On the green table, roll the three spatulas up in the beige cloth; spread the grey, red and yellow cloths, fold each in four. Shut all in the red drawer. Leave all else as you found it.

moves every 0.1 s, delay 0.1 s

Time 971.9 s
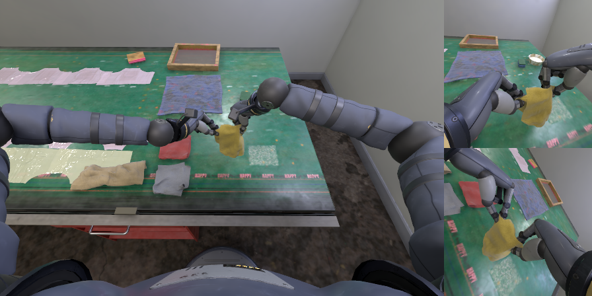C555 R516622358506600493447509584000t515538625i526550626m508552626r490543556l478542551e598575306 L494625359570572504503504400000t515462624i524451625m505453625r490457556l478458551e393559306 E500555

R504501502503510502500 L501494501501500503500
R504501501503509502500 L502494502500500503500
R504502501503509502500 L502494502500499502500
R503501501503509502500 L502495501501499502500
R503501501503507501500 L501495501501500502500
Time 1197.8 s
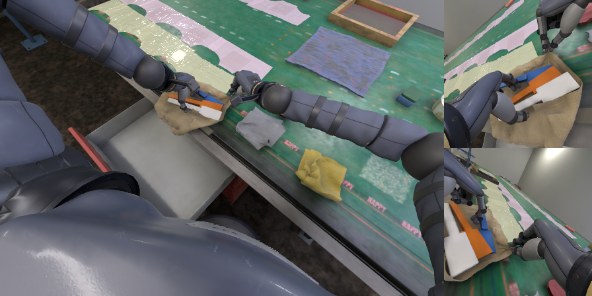C562 R509619370469589532478460589000t513539625i525548625m503546625r490543556l478542551e595575286 L471622363503600499465500406058t515489624i524417625m506417625r490459566l479461559e410513326 E522562

hold
hold
hold
Lt500490500i500509500m500509500
Lt500486500i500512500m500512500
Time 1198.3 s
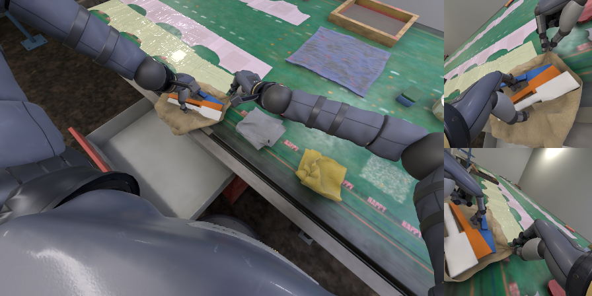C562 R509619370469589532478460589000t513539625i525548625m503546625r490543556l478542551e596575286 L472622362502600499465500406057t515489624i524417625m506417625r490459566l479461559e411513327 E522562

Lt500487500i500512500m500512500
Lt500497500i500504500m500501500
Lt500495499m500503499r500500499l500500499
Lt500492498i500504499m500505498r500500497l500500497
hold
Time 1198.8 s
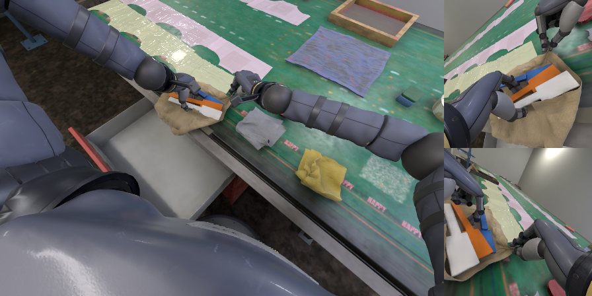C562 R509619370469589532478460589000t513539625i525548625m503546625r490543556l478542551e596575286 L472622362502600499465500406040t515481625i524426626m506426626r490459566l479461559e411513327 E522562

Lr500500497l501500497
Lr500500497l501499498
Lr500500497l501499498
Lr500500497l500500498
Lr500500497l500500498
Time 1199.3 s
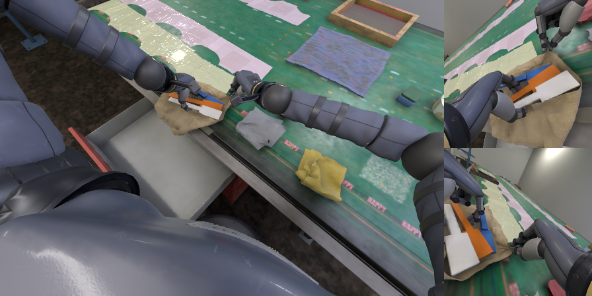C562 R509619370469589532478460589000t513539625i525548625m503546625r490543556l478542551e596575286 L472622362502600499465500406039t515480624i524427625m506427625r490459561l479460555e411513327 E522562

Lr500499498
Ll500499499
Lr499499499l500499499
Lr499499499
hold
Lr500499499
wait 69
L500500499t500494499m500504499
L500499498t500497500i500501500m500502500
Lt500501500i500499500m500499500
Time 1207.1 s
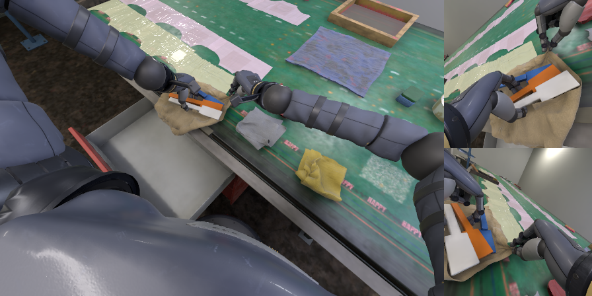C562 R509619370469589532478460589000t513539625i525548625m503546625r490543556l478542551e596575286 L472622362502600499465500406039t515480624i524427625m506427625r490458557l479459552e411513327 E522562

L499499499501500501500t500502500i500498500m500498500
Lt500502500i500498500m500497500
L500499500500500500500i500498500
Lr500500501l500500501
hold
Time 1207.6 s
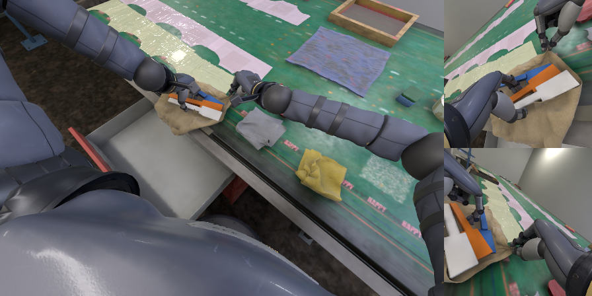C562 R509619370469589532478460589000t513539625i525548625m503546625r490543556l478542551e596575286 L471622362502600500465500406044t515483624i524424625m506424625r490458557l479459552e410513326 E522562

Lr500501502l500500502
L502500499r500502503l501502503
L503500498r500501504l500501504
L505500498r500501505l500501504
L506500497l500500503
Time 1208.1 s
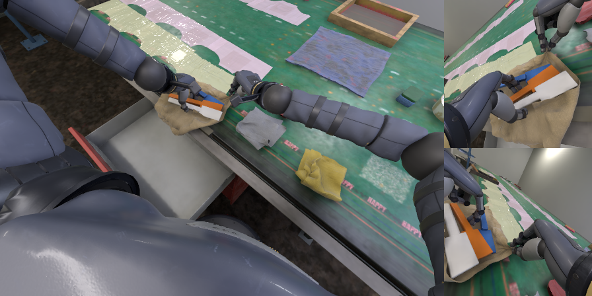C562 R509619370469589532478460589000t513539625i525548625m503546625r490543556l478542551e596575286 L472622361502600500465500406045t515483624i524424625m506424625r490459561l479461556e411513327 E522562

L507500497
L507500497r500500501
L507500497r500500501
L507500497e502503503
L507500498e500505503
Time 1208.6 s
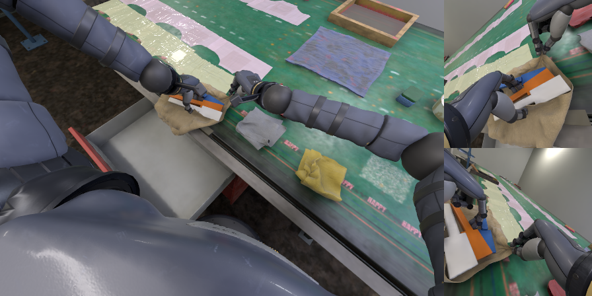C562 R509619370469589532478460589000t513539625i525548625m503546625r490543556l478542551e596575286 L476622360501600500465500406045t515483624i524423625m506424626r490460565l478461559e414514329 E522562

L506500498e499506502
L506500497e501504502
L507500497e504501503
L506499498i499500500e505500503
L504500499e504500502
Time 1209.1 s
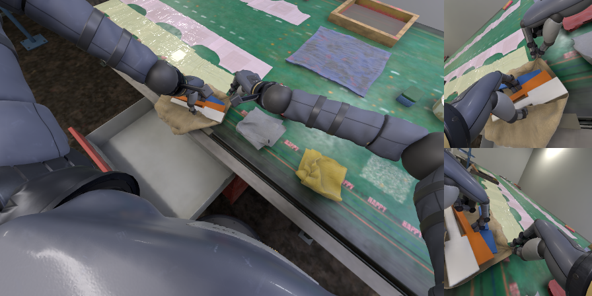C562 R509619370469589532478460589000t513539625i525548625m503546625r490543556l478542551e596575286 L480622359502600500465500406045t515483624i524423625m506423626r490460565l478461559e415515330 E522562

L502500499e502500501
Le501500500
Li501500500
hold
Lt500497500i500503500m500504500r500500501l501500501
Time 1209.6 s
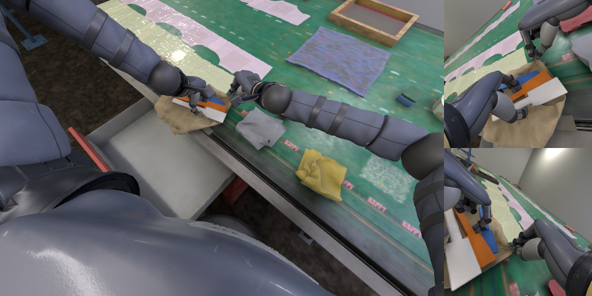C562 R509619370469589532478460589000t513539625i525548625m503546625r490543556l478542551e596575286 L480622358502600500465500406045t515483624i523423625m506423626r490460565l478461559e415515330 E522562

Lt500495500i500505500m500505500
L501500501t500499500i500505500m500502500
Lt500496500i500501500m500502499
L501500501t501491499i499503500m500504499r500500497l500500498
L500500501t501489498i499504499m500505498
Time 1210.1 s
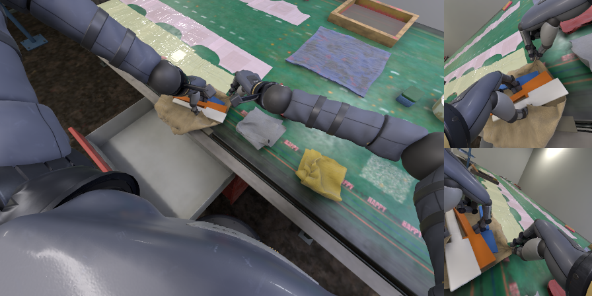C562 R509619370469589532478460589000t513539625i525548625m503546625r490543556l478542551e596575286 L481622359502600500465500406043t515483624i524426626m506426626r490460566l479461560e416515330 E522562

Lm500505499r500500497l501500497
L500501500r500500497l501500497
Lr500500497
Lr500500497l500500498
Lr500500497l500500498
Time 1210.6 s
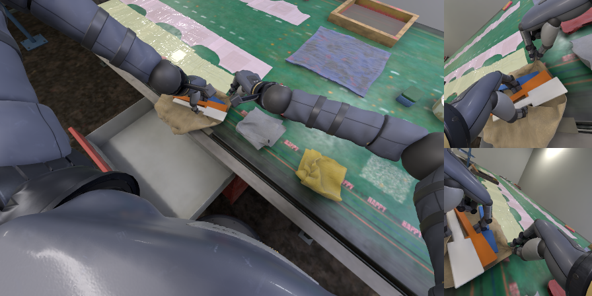C562 R509619370469589532478460589000t513539625i525548625m503546625r490543556l478542551e596575286 L481621359502600500465500406040t515481624i523426625m507426625r490460561l479460555e416515330 E522562

Ll500500498
Lr500499497l500499498
Ll500499498
L499499500
L498497500499500500500r499499499l500499499
L497497500499501500500
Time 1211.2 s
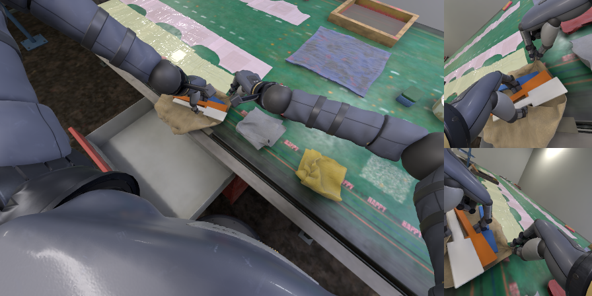C562 R509619370469589532478460589000t513539625i525548625m503546625r490543556l478542551e595575286 L480621359502600500465500406040t515481624i523426625m507426625r491459557l479459552e416515330 E522562

L496497501500503500500r499499499l500499499
L494498503500505500500r500498499
L492499505500506500500
L491500505500507500500
L492499505500507500500
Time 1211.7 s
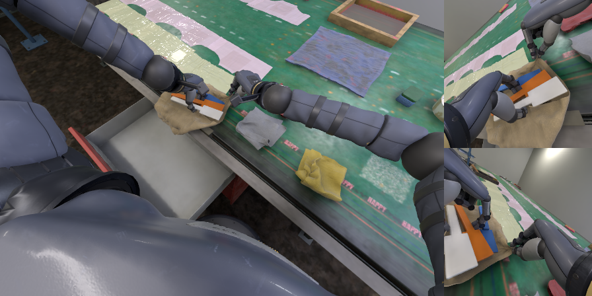C562 R509619370469589532478460589000t513539625i525548625m503546625r490543556l478542551e596575286 L477620360502600499457499410040t515481624i523426625m507426626r490457556l478458551e411513327 E522562

L494499504500505500500
L496500502500503500500
L498502501
L500504501
L500503500
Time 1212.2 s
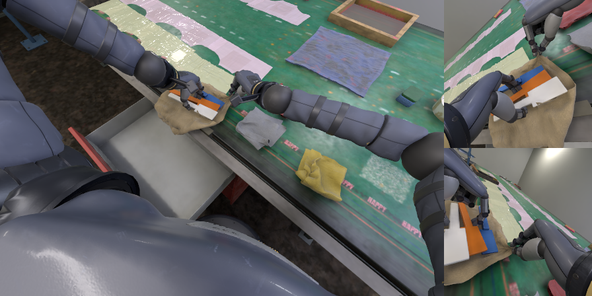C562 R509619370469589532478460589000t513539625i525548625m503546625r490543556l478542551e596575286 L475621362501600498451499413040t515481624i523426625m507426626r490457556l478458551e410513326 E522562

hold
Lt500491499
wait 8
Lt501491499
hold
hold
hold
hold
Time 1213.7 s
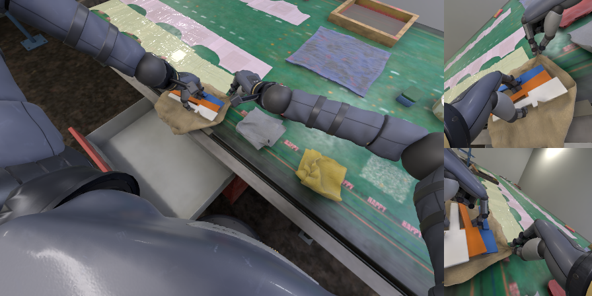C562 R509619370469589532478460589000t513539625i525548625m503546625r490543556l478542551e596575286 L475621362501600498451499413040t515481624i523426625m507426625r490457556l478458551e410514326 E522562

Lt500491499
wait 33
L500501500501501500500t500494499i500503499m500503499
L500500500t500499500i500501500m500501500
L499500499t500501500i500499500m500499500
L499500499t500502500i500498500m500498500
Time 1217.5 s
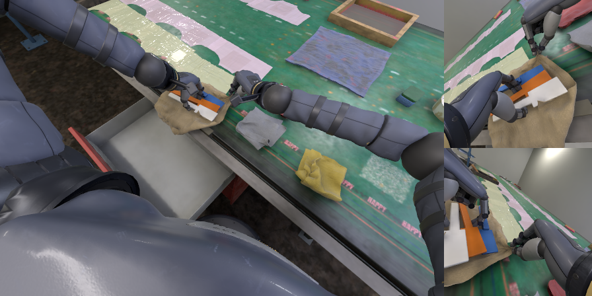C562 R509619370469589532478460589000t513539625i525548625m503546625r490543556l478542551e596575286 L474621362501600499450500413042t515482624i524425625m507425626r490457556l478458551e409514326 E522562

Lt500503500i500496500m500496500
Lt500503500
hold
Lm500498500r500502504l500502504
L500499500m500499500r500501504l500501503
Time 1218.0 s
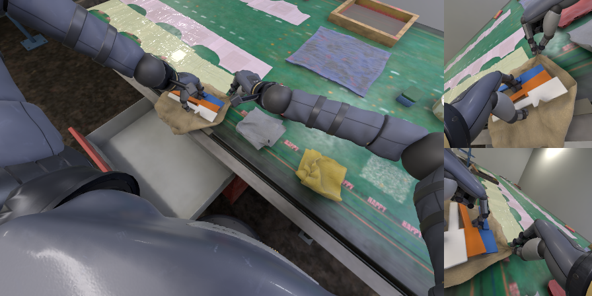C562 R509619370469589532478460589000t513539625i525548625m503546625r490543556l478542551e596575286 L474621362501600499450500413049t515485624i524421625m507421626r490457556l478458551e409514326 E522562

L499495501r500502507l501502506
L499490501500501500500r500500504l500500503
L499489501r500500503l500500503
L499489502500501500500r500500502l500500502
Lr500500502
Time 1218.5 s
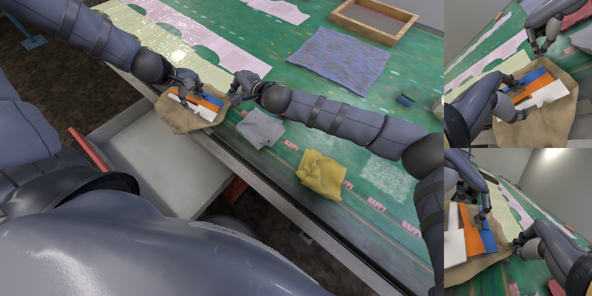C562 R509619370469589532478460589000t513539625i525548625m503546625r490543556l478542551e596575286 L474617363502600499449500414050t515486624i524421625m507420626r490459564l478460557e409510324 E522562

L500498501
Lr500501501l501500501
Lr500501501
Lt500496500i500504500m500505500r500501501
L501498503500501500500t500493500i500507500m500508500
L502496507500503499500t500495500i500502500m500502499
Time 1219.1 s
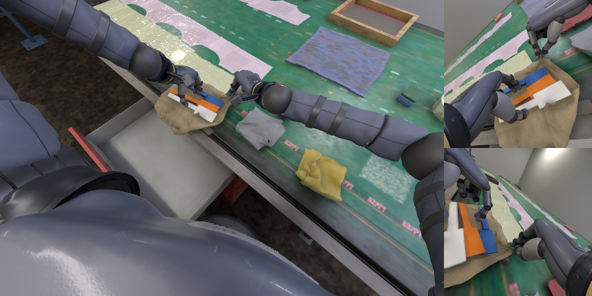C562 R509619370469589532478460589000t513539625i525548625m503546625r490543556l478542551e596575286 L474616363502600499449500414043t515482624i524425625m507425626r490460566l479460559e410509323 E522562

L503494511500504499500t500498500i500502500m500503500
L505495512499504499500t500496500i500505500m500505500l500501501
L507497513499504500500i500505500m500505500
L507499513500505500500t500496500i500504500m500504500
L508501513500505500500i500501500
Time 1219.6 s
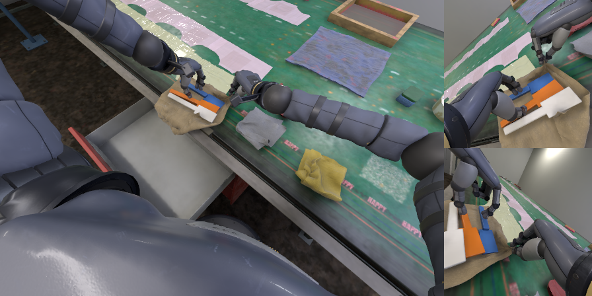C562 R509619370469589532478460589000t513539625i525548625m503546625r490543556l478542551e596575286 L476614369502600498442500418032t515477624i524430625m507430625r490460566l479461560e415506324 E522562

L508502512500504500500t500493499i500503500m499504499r500499498l500499498
L507503509500504500500t500498500i500501500m500501500r500499500l500499500
L506503506500503500500m500499500r500500501
L504502503t500502500l500500501
Lm500499500
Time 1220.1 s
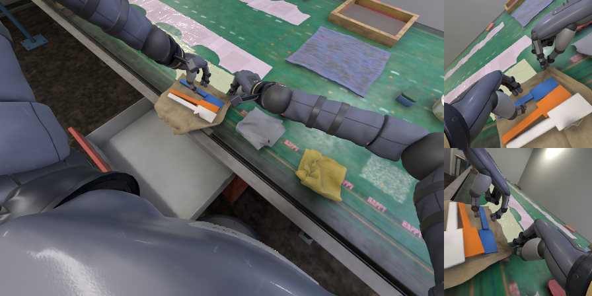C562 R509619370469589532478460589000t513539625i525548625m503546625r490543556l478542551e595575286 L480616374502600498437499423027t515474624i524432625m506432625r490460566l479460560e421506328 E522562

Lt500501500
hold
L500500500
L500502500
L500504500
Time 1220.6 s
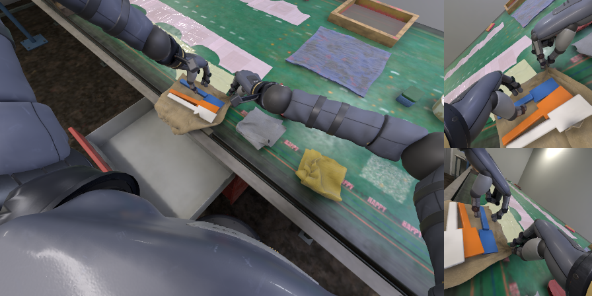C562 R509619370469589532478460589000t513539625i525548625m503546625r490543556l478542551e596575286 L480616375502600498437500423028t515475624i524432625m506432625r490460566l478461560e421507328 E522562

L499506500501500500500
L499508501
L500509500
L500509500501499500500
L500507500
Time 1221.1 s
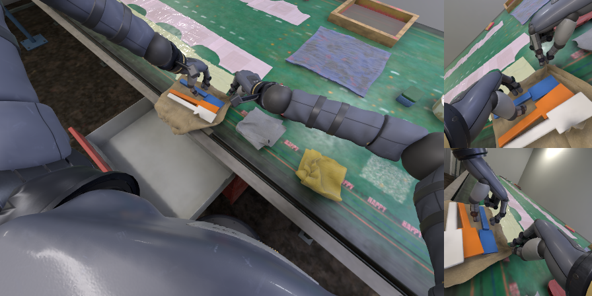C562 R509619370469589532478460589000t513539625i525548625m503546625r490543556l478542551e596575286 L480620375502600499437501422028t515475624i524432625m506432625r490460566l478461560e418512330 E522562

L500505499
hold
L501501500
hold
hold
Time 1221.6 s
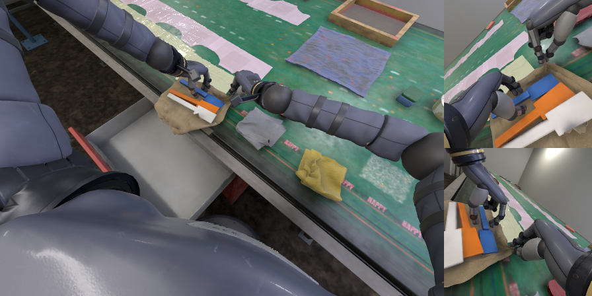C562 R509619370469589532478460589000t513539625i525548625m503546625r490543556l478542551e596575286 L480622375502600499437501422028t515475624i524432625m506432625r490460566l478461560e417514331 E522562

L500500499500500501500t500498500i500502500m500502500
Lt500489500i500511500m500511500
Lt500497500i500501500m500501500r500500499
Lt501492498i499504499m500503499r500500497l501500498
Lt500499499i500502499m500502499r500500499l501500500
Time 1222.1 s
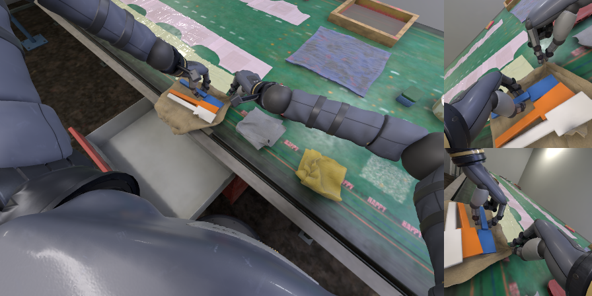C562 R509619370469589532478460589000t513539625i525548625m503546625r490543556l478542551e595575286 L480622375501600499437500422018t515469624i523437625m506436625r490460565l479461559e418514331 E522562

Lt500495499i500506499m500505499l500500499
Lt501491498i499507499m500506499r500499498l500500497
Lr500500497l500500497
Lr500500497
Lm499505498r500500497l501499498
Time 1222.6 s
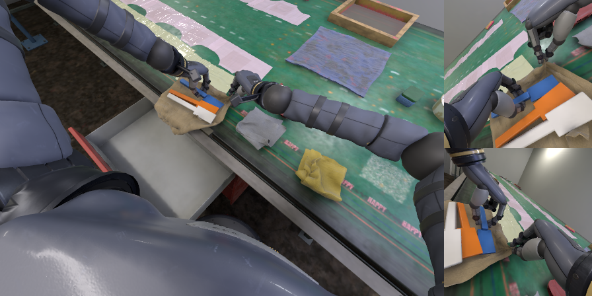C562 R509619370469589532478460589000t513539625i525548625m503546625r490543556l478542551e596575286 L480622375501600499437500422014t515468624i523439625m507439625r490460562l479461556e418514331 E522562

Lr500500497l501499498
Ll500499498
Lr500500497l500500498
hold
Ll500499498
Lr499499498
